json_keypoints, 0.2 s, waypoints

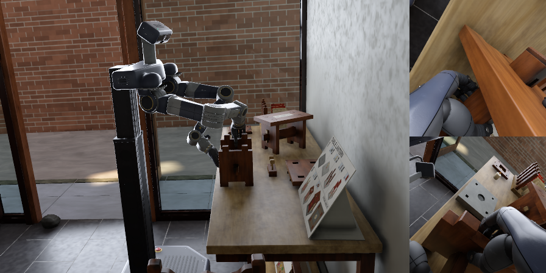R 428 67 956, 0 1 -100, -10 99 1, 17, tips 14 29 124, 21 61 126, 4 61 125, -12 60 122, -28 59 109. L 426 -16 895, 98 -20 0, -1 -1 100, 54, tips 16 -13 124, 21 -81 125, 4 -82 125, -12 -82 121, -28 -77 109. Base. Camera 506 -1901 1565, -12 95 -28, 99 10 -6
{"right": {"points": [427.7, 65.9, 1075.8, 429.4, 48.5, 955.6, 425.6, 85.7, 956.0], "thumb": [14.4, 28.7, 124.3], "index": [21.4, 61.2, 125.6], "middle": [3.6, 61.0, 125.0], "ring": [-12.4, 59.6, 121.6], "little": [-27.6, 59.0, 108.9]}, "left": {"points": [308.9, 8.7, 895.1, 426.2, -16.2, 932.4, 426.6, -15.3, 858.5], "thumb": [15.9, -12.7, 124.4], "index": [20.9, -81.3, 125.4], "middle": [4.4, -81.8, 125.3], "ring": [-12.0, -82.0, 121.1], "little": [-27.9, -76.6, 109.2]}, "base": [0.0, 0.0, 0.000]}

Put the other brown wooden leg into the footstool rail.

{"right": {"points": [426.6, 65.1, 1077.7, 430.7, 33.3, 957.2, 423.8, 101.3, 958.4], "thumb": [14.4, 11.6, 124.5], "index": [20.8, 79.7, 125.7], "middle": [3.6, 80.0, 125.1], "ring": [-12.5, 79.3, 121.7], "little": [-27.5, 78.2, 109.9]}, "left": {"points": [308.6, 8.5, 894.7, 425.6, -16.5, 948.1, 426.5, -15.9, 843.0], "thumb": [15.8, 4.3, 123.4], "index": [21.0, -101.0, 125.4], "middle": [4.4, -99.2, 125.3], "ring": [-12.1, -98.6, 121.2], "little": [-26.9, -93.9, 107.2]}, "base": [-0.1, 0.6, 0.000]}
